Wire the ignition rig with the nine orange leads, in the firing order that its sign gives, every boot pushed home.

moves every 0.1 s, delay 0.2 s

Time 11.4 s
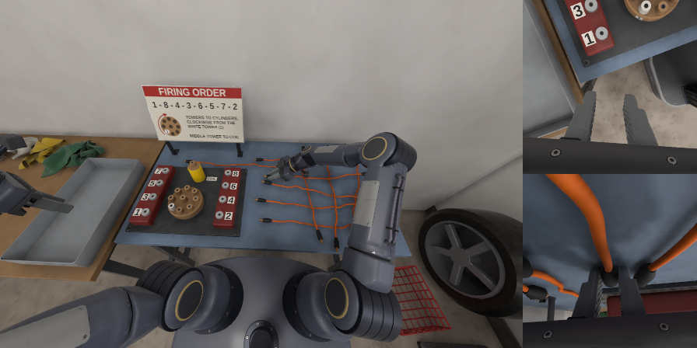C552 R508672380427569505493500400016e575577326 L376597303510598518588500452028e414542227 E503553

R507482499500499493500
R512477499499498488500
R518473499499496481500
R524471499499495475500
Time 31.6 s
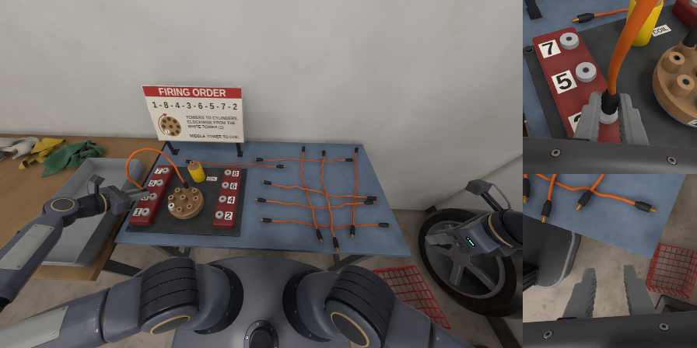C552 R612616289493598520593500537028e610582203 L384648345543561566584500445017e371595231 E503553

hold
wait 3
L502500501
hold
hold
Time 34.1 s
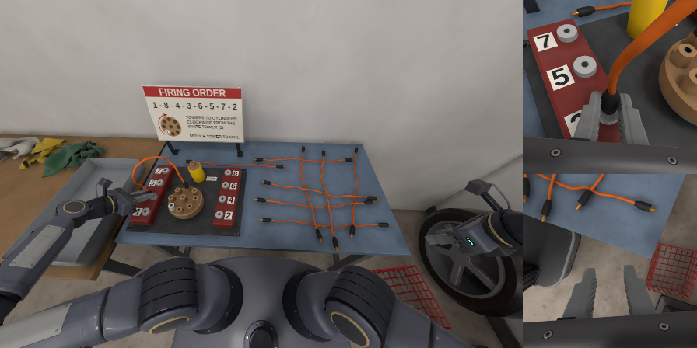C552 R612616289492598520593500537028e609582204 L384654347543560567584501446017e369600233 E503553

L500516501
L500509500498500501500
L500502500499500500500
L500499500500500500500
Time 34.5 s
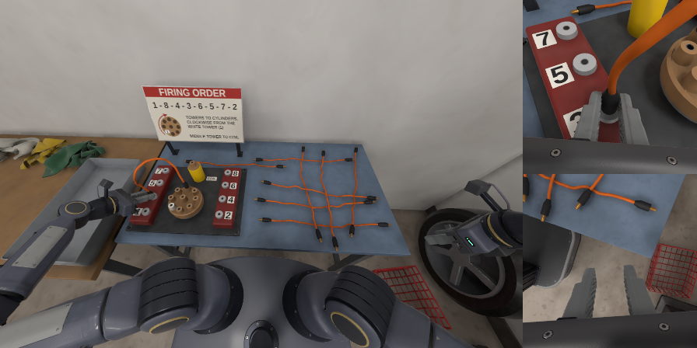C552 R612616289492598520593500537028e609582204 L383656347543560567584501446017e369601234 E503553

L500497500500500499500
L500496500
hold
hold
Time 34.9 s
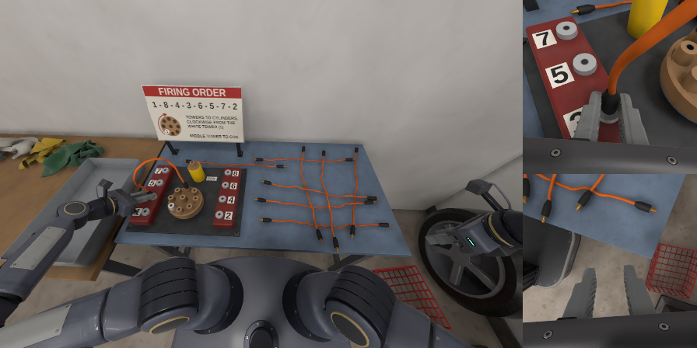C552 R612616289493598520593500537028e610582203 L384655346543560567584500446017e370600232 E503553

L500497500500500500511
L500499500
hold
hold
hold
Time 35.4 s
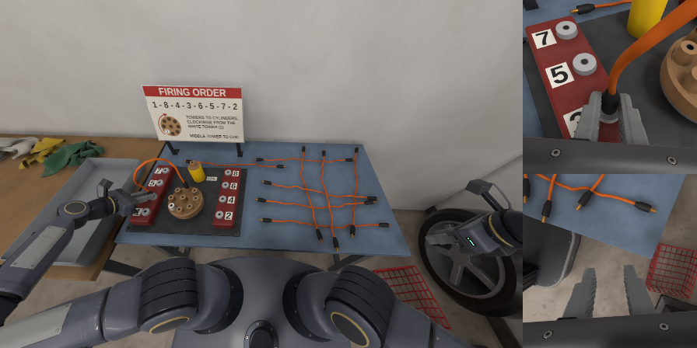C552 R612616289493598520593500537028e610582203 L384655346543561567584500446017e370600232 E503553

hold
hold
hold
hold
hold
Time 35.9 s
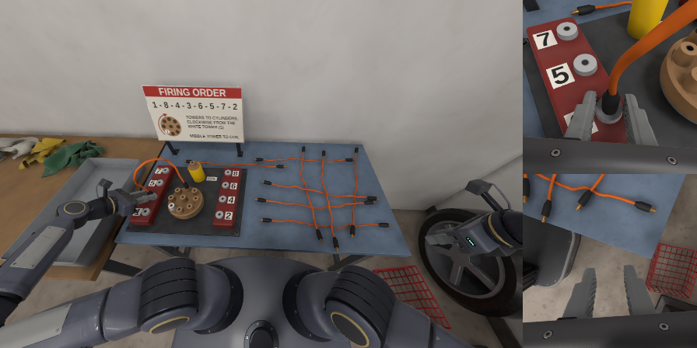C552 R612616289493598520593500537028e610582203 L384655346543560567584500446028e370600232 E503553

L501501500
hold
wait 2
R497496502497501498500 L498496497
R492491506494503497500 L495492493
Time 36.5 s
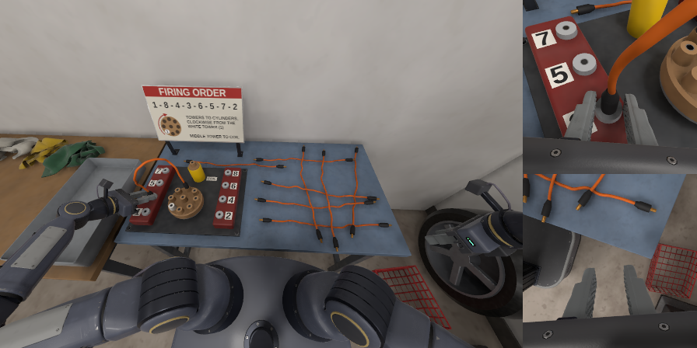C552 R612616289493598520593500537028e609582203 L384656346543560567584500446028e370600232 E503553

R483486513489505495500 L491486487
R475485519485507494500 L489481482
R467490526480508492500 L485476477
R464498529478508493500e478436572 L484474476
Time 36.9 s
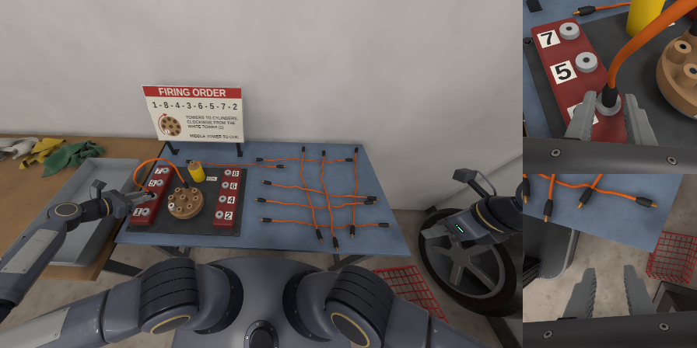C552 R607612292499600509595499532028e609573209 L382651343543560567584500446028e371599230 E503553

R471504524482507495500e476451562 L487478481
R481508516488505497500e475466544 L493485487
R487511510491504499500 L495489489
R487512509492503500500 L495489490
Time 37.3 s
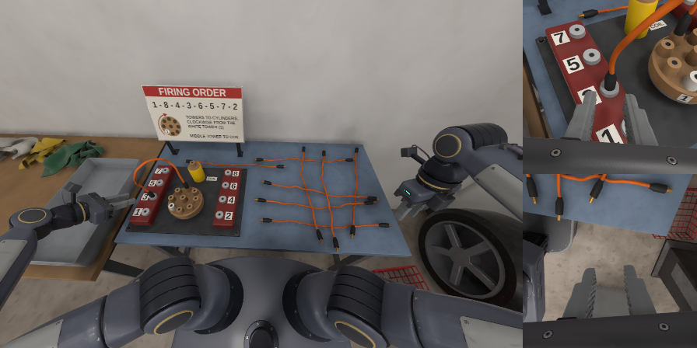C552 R595612302507598481598497522028e601548234 L376642334543561567584500446028e375594222 E503553

R487511509492503499500 L494489490
R487511509493503499500e425468545 L494489490
R485516510491504498500e420478556 L492487488
R484525511489505499500e433493565 L491484485
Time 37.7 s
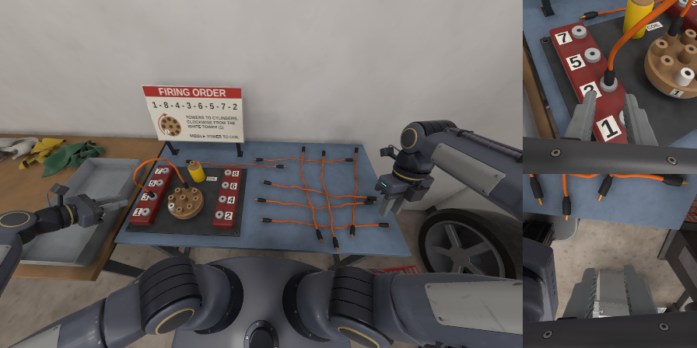C552 R589616306507595469598498518028e583535250 L374638330543560567584500446028e377593219 E503553

R483531511488506499500 L491481484
R480538508486507500500 L493477481497500502500
R476547505483508500500 L494472477493500504500
R476554500482509500500 L500466476488499507500
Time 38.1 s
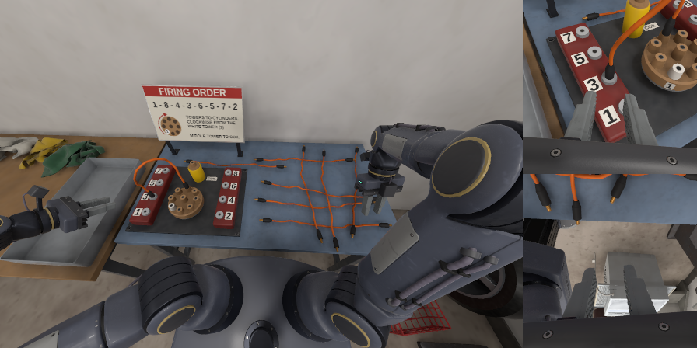C552 R582627311506588453599499510028e556531275 L370631324543561567584500446028e380590215 E503553

R478556496483508500500 L506463476483498511500
R484551494487507500500e486541553 L512461476479497513500
R488544494491505500500e490537540 L515460476475497515500
R493533495495503500500 L516462478475498514500
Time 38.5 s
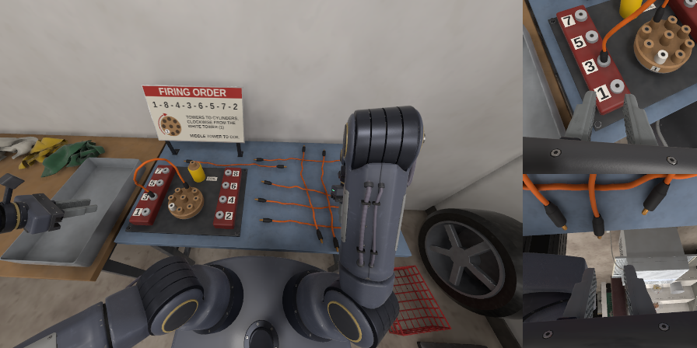C552 R572649311499574432600500499028e544545305 L370617314533577554585500448028e389573214 E503553

R497521497 L515467481478498512500
R499511499 L511474484483498509500
L507481487488499507500
L504489493493499504500
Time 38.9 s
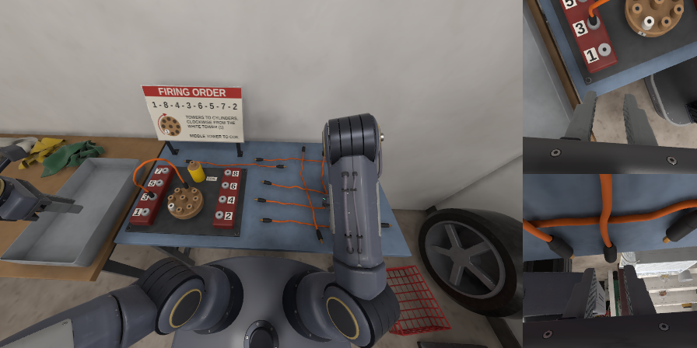C552 R569661309497569427600499495028e541557317 L376602305514595526587500451028e404551221 E503553

L502495496
hold
R501499499500501500500
hold
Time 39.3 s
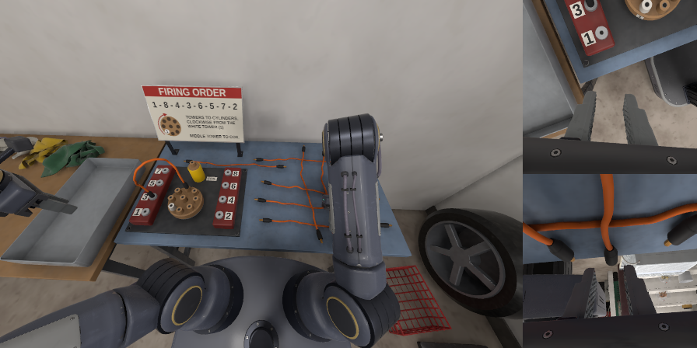C552 R569662309497569428600500495028e542558318 L377599303509598518588500452028e408547224 E503553

R501500499
hold
hold
R502501499 L501498498
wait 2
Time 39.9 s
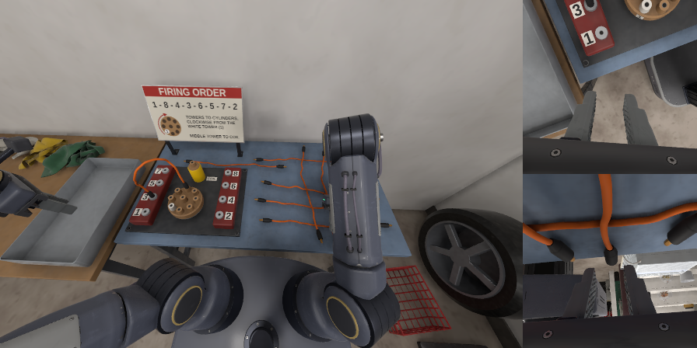C552 R569662309496569428600499494028e542558318 L377599303510598518588500452028e408547224 E503553

hold
R501504492499500500500
R500510484
R500517478498500501500
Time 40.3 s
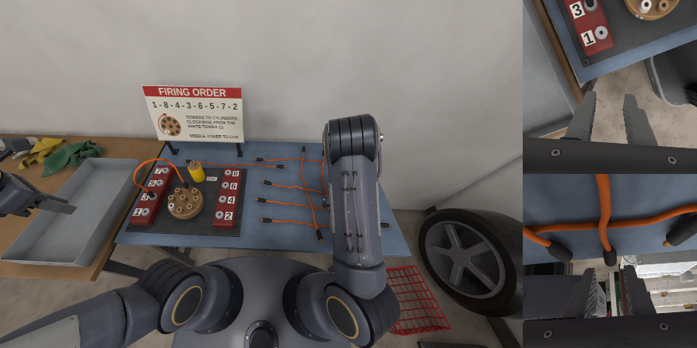C552 R570662309496569428600499494028e542558318 L377599303510598518588500452028e408547224 E503553

R500519477498500501500
R500516482
R500511490
R500506496
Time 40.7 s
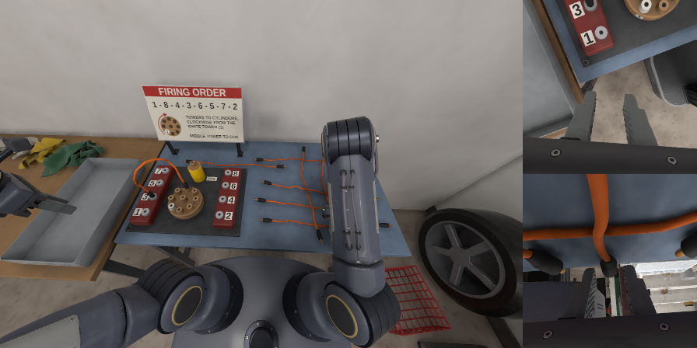C552 R569669301496567426600500494028e543561321 L377599303510598518588500452028e408547224 E503553

hold
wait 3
R500499499500500500472
hold
hold
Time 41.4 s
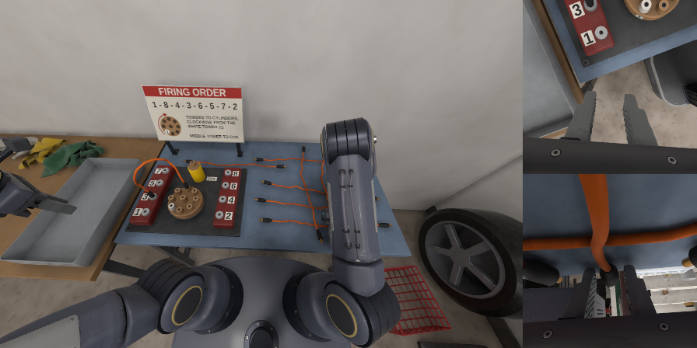C552 R569671299496567426600500494028e543563322 L377599303510598518588500452028e408547224 E503553

R501500499
hold
hold
hold
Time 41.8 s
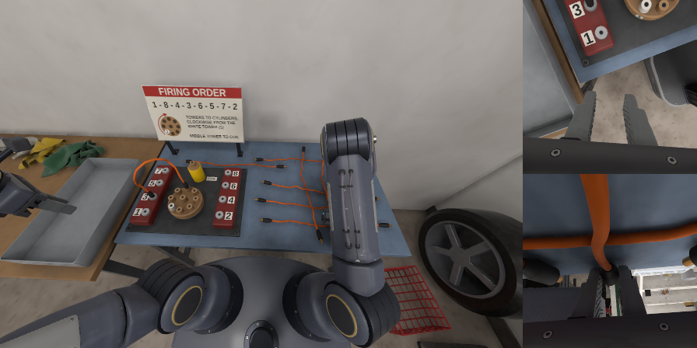C552 R569671299496567426600500494017e543563322 L377599303510598518588500452028e408547224 E503553

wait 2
Re514496498
Re526492496
Re530492495
R501499499e526493494
R500494500501500500500e518491492
